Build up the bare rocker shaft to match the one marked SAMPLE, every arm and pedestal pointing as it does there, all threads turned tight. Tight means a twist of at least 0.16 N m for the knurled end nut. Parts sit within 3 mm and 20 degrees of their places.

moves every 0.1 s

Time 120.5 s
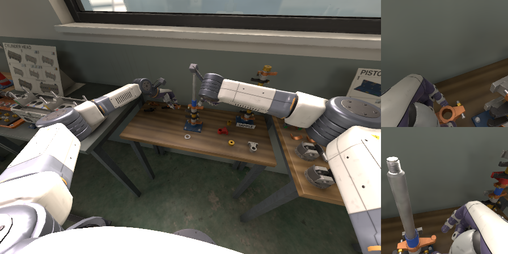C546 R521592373464586536570499572021t515522625i515572626m506544574r490541565l478540559e593553296 L479612402549587489478500402013t515473624i516435625m506455563r489457556l478458551e406570313 E512546

R553499465499484500500l501499501e567498460 L511438501500475500500e495469502
R553499465500483500500e566500453 L513439501500476500500e501461506
R552499464500482500500e560502447 L516437500500476500500
R549498466499483500500e551501446 L520440497499477500500e510480507
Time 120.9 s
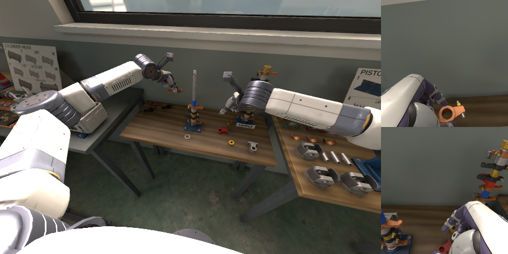C546 R542592358457586526551499586021t515522625i515572626m506544574r490540566l479539560e620553277 L484587403549587507513501401013t515473624i516435625m506455563r489457556l478458551e406557315 E512546

R540498473499487500500e538500453 L522441497499478500500e524472512
R529499480500490500500e524501464 L524444495499478500500e530468513
R514499490e512499481 L525446490499478500500e534465512
L526452484499479500500t503481494e536469510
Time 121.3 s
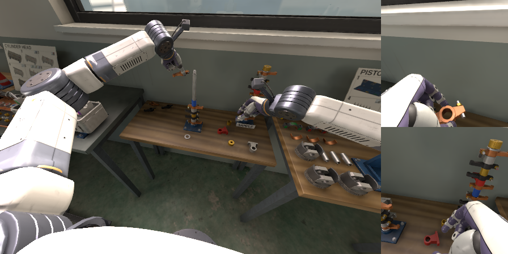C546 R555591349454587520538499593021t515522625i515572626m506544574r490540566l479539560e631553262 L493563400545587522544500410013t515473624i516435625m506455563r489457556l478458551e417545320 E512546

R500500500 L527462478500482500500e533473507
L527473473500485500500
L523487471499489500500
L517497474499493500500
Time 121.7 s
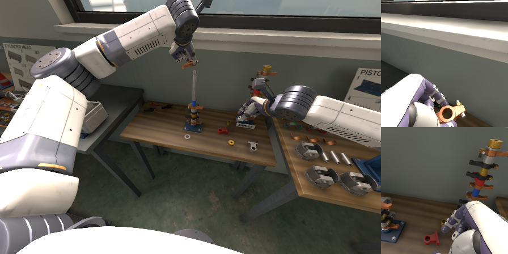C546 R555591349454587519538499593021t515522625i515572626m506544574r490540566l479539560e631553262 L504550390539586532563500422013t516473624i516435625m506455563r489457556l478458551e428536322 E512546

L509502485
hold
L500501500
hold
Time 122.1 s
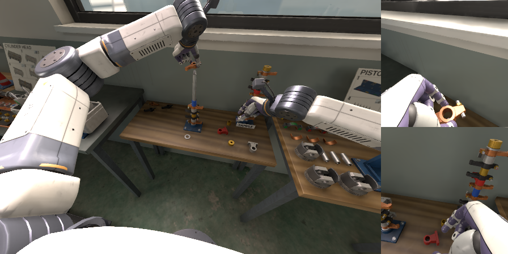C546 R555591349454587519538499593021t515522625i515572626m506544574r490540566l479539560e632553262 L506551387538586533565500424013t516473624i516435625m506455563r489457556l478458551e430536323 E512546

hold
hold
L499505499500502500500
L499511499500504500500
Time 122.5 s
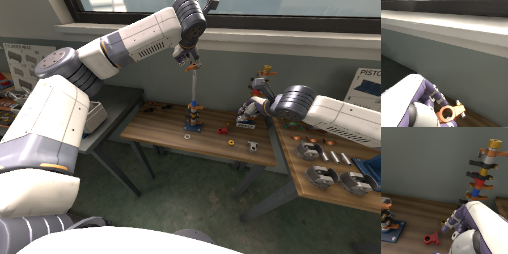C546 R555591349454587519538499593021t515522625i515572626m506544574r490540566l479539560e631553262 L506552386539586532563500422013t516473624i516435625m506455563r489457556l478458551e430536323 E512546

L499517499
L500521500
L501525499e497509501
L500529499e494510500
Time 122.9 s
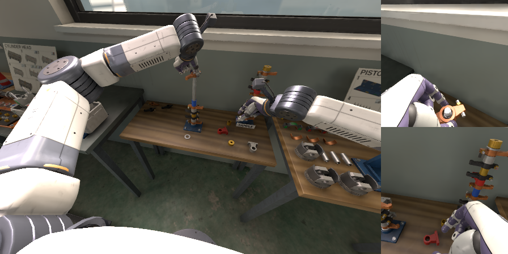C546 R555591349454587519538499593021t515522625i515572626m506544574r490540566l479539560e631553262 L506562386539586531562500421013t516472624i516434625m506455563r489457556l478458551e427540323 E512546

L499539500
L499551500
L499555499
L499551499e495524500
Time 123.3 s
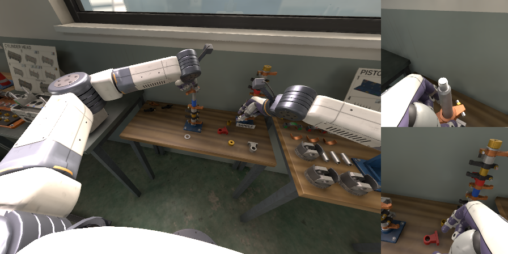C546 R555591349454587519538499593021t515522625i515572626m506544574r490540566l479539560e631553262 L506582386539587531562500421013t517472624i516434625m506455563r489457556l478458551e425550323 E512546

L499538499t500482495e498515500
L499525499t500486496i502514496
L499512499t500495499i500505499
L500505500t500501500i500499500
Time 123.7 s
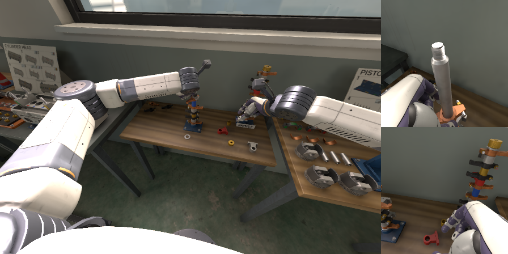C546 R555591349454587519538499593021t515522625i515572626m506544574r490540566l479539560e631553262 L506592386539586531562500421014t518473624i515434626m506455563r489457556l478458551e424555323 E512546

Lt500503500i500497500
Lt500505500i500495500
L499500500t499507500i500493500m500501505r500502504l501502503
L499500499t498505500m500502507r500501504l500501503
